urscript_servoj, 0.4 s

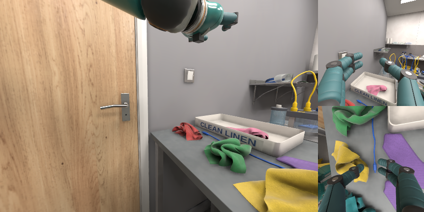R joints 105 72 -114 74 -42 63 -123, 540 -338 115, 4 35 -94, 61 -75 -25, 32, tips 0 -25 146, 12 24 146, -12 24 147. L joints 123 47 -104 115 -7 -66 -144, 572 -51 419, 87 -45 20, -45 -89 -1, 39, tips 0 29 145, 12 -27 147, -12 -27 147. Torso joints 480. Base. Camera 198 22 245, 96 24 -14, 24 -97 0
servoj([1.8391, 1.2602, -1.9877, 1.2873, -0.7349, 1.1026, -2.1388]) # right
rq_move(191) # right
set_thumb([0.000, -0.025, 0.146]) # right
set_index([0.012, 0.024, 0.146]) # right
set_middle([-0.012, 0.024, 0.147]) # right
servoj([2.1418, 0.8209, -1.8185, 2.0053, -0.1263, -1.1534, -2.5204]) # left
rq_move(177) # left
set_thumb([0.000, 0.029, 0.145]) # left
set_index([0.012, -0.027, 0.147]) # left
set_middle([-0.012, -0.027, 0.147]) # left
set_torso([0.480])
set_base([0.000, 0.000, 0.0000])

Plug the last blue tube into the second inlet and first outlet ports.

servoj([1.8403, 1.1268, -2.0565, 1.1806, -0.8247, 1.2560, -2.0990]) # right
set_thumb([0.000, -0.026, 0.145]) # right
rq_move(176) # left
set_index([0.012, -0.028, 0.147]) # left
